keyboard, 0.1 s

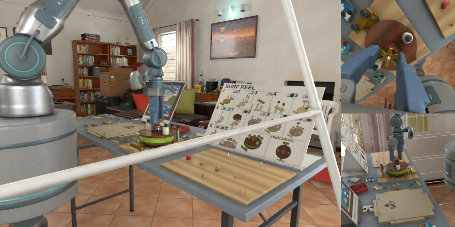R -62 193 977, -1 100 -1, -31 -1 -95, 45. Base. Camera 1111, 0 16 99, 100 -1 0

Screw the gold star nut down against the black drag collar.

> a3 w3 e12 x10
